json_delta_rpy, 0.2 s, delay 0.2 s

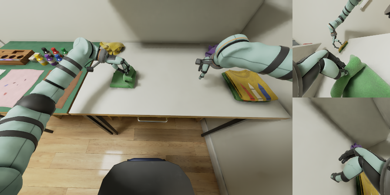R 587 -275 872, 0 0 -100, 96 -30 0, 43, tips 13 11 104, 18 67 105, 3 68 106. L 612 106 856, 0 -44 -90, 8 89 -44, 2, tips 13 -28 105, 19 -42 106, 3 -43 106. Base. Head 0 41. Camera 220 0 1223, 53 0 -85, 0 -100 0

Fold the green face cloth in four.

{"left": {"position": {"x": 0.2, "y": 7.2, "z": -6.9}, "rotation": {"roll": -1.0, "pitch": 0.1, "yaw": 0.0}, "grip": 0.00}}
